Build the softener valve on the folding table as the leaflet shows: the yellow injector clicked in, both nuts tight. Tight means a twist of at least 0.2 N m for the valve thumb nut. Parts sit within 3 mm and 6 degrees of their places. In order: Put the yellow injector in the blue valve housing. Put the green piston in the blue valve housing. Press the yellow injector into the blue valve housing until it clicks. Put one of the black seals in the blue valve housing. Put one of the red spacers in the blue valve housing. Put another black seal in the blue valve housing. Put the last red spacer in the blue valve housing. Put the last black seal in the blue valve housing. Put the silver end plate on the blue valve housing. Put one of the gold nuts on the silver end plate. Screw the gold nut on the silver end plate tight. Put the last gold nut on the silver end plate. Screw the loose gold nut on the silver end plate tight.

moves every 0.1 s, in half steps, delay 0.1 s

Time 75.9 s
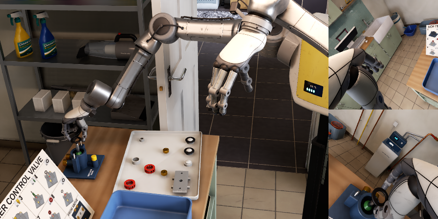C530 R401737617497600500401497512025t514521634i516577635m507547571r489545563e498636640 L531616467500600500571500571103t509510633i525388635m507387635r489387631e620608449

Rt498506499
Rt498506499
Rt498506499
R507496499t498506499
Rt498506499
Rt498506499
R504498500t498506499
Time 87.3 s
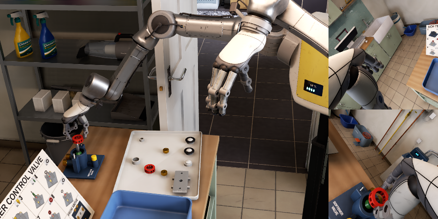C530 R402735616500600500403500477025t514521634i516574635m507548567r489546560e497631636 L531616467500600500571500571103t509510633i525388635m507387635r489387631e620608449

Rt500512498
Rt500511498
Rt500511498
Rt500511498
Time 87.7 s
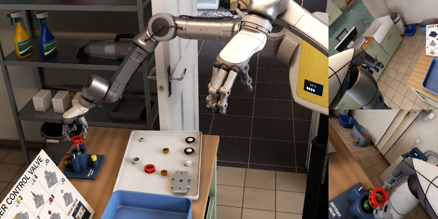C530 R402736617500600500403499478024t514521634i516574636m507548567r489546560e497633636 L531616467500600500571500571103t509510633i525388635m507387635r489387631e620608449

Rt500511498
Rt500511498
R509498500t500511498
Rt500511498
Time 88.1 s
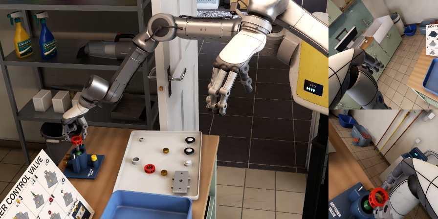C530 R401736617499600500403499478024t514521634i516574636m507548567r489546560e497633636 L531616467500600500571500571103t509510633i525388635m507387635r489387631e620608449

Rt499511498
Rt499511498
Rt499511498
R504502500t499511498
R502512501t499511498
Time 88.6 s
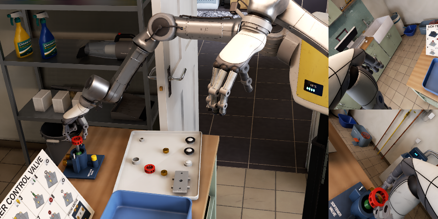C530 R402737617499600500402499478024t514521634i516574636m507548567r489546560e497633637 L531616467500600500571500571103t509510633i525388635m507387635r489387631e620608449

R502526501t499511498
R504536502t499511498
R504540500500500500500t499511498
R504536500t499511498
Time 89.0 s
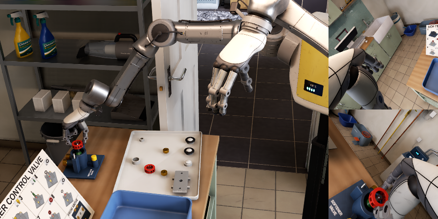C530 R401743617500600500402500478024t514521634i516574636m507548567r489546560e496638636 L531616467500600500571500571103t509510633i525388635m507387635r489387631e620608449

R505526498t499511498
R506518501t499511498
R506508501t499511498
R506502501t499511498
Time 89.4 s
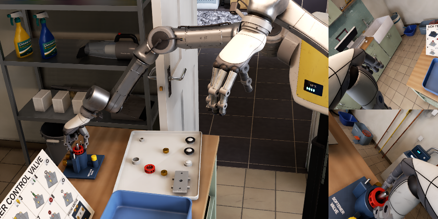C530 R401748617500600500402500478024t514521634i516574635m507548567r489546560e496644635 L531616467500600500571500571103t509510633i525388635m507387635r489387631e620608449

Rt499512498
Rt499512498
Rt499512498
Rt499506499i501495499
Rt500501500i500501500
Rt500499500
Ri500501500
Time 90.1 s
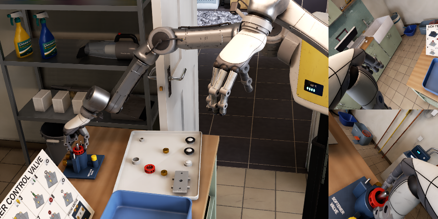C530 R401748617500600500403500478025t514520634i516574635m507548567r489546560e496645635 L531616467500600500571500571103t509510633i525388635m507387635r489387631e620608449

Rt500499500i500501500
Ri500502500
Rt499496500i500506500m500500501r500500501
Rt499492500i500514500m500499506r500498505
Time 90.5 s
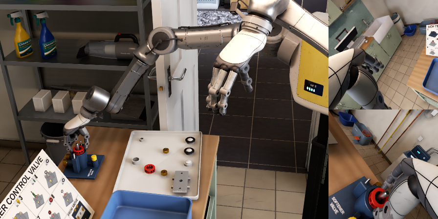C530 R401748617500600500403500478028t513518634i516575635m507548567r489546560e496645635 L531616467500600500571500571103t509510633i525388635m507387635r489387631e620608449

Rt499493500i500516500m500498508r500497507
Rt499497500i500510500m500498508r500497507
Rt500502500i500501500m499500506r500499506
Ri500497500m499501505r500500504
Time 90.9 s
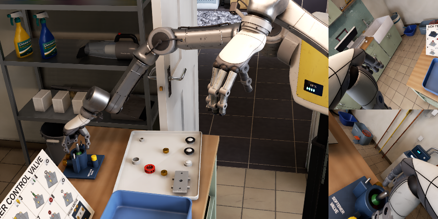C530 R401749617500600500403500478041t512511634i516590635m507546575r489543567e496645635 L531616467500600500571500571103t509510633i525388635m507387635r489387631e620608449

Rt500503500
Ri500498500
Rr500500501
hold
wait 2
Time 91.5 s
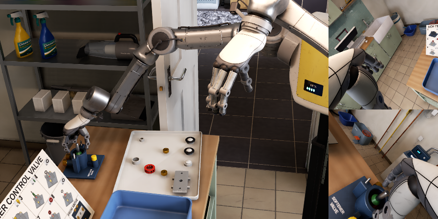C530 R401749617500600500403500478036t513515634i516587635m506547580r489543571e496645635 L531616467500600500571500571103t509510633i525388635m507387635r489387631e620608449

R507496499
hold
R506488501
R506476501500498500500
R511456501500496500500
R520438501500494500500
